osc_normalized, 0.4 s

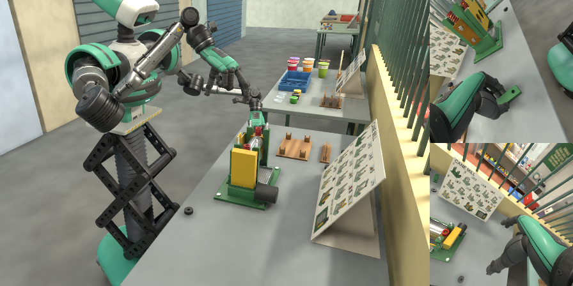R 505 -219 423, 0 0 -100, 100 -8 0, 96, tips 15 -12 123, 24 105 124, 6 106 125, -10 40 66, -21 39 59. L 434 352 17, 0 0 -100, -33 94 0, 19, tips 16 -30 124, 22 -64 126, 4 -62 125, -12 -61 122, -28 -59 109. Base. Camera 809 -1043 706, -34 83 -44, 93 38 -1

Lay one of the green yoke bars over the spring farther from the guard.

[0.000, 0.000, 0.000, 0.000, 0.000, 0.000, -1.00, 0.000, 0.000, 0.000, 0.000, 0.000, 0.000, 0.000, 0.000, 0.000, 0.000, 0.000, 0.000, 0.000, 0.000, 0.000, 0.080, -0.142, 0.269, -0.001, -0.002, -0.057, 0.92, 0.000, 0.000, 0.000, 0.000, 0.000, 0.000, 0.000, 0.000, 0.000, 0.000, 0.000, 0.000, 0.000, 0.000, 0.000, 0.000, 0.000, 0.000]
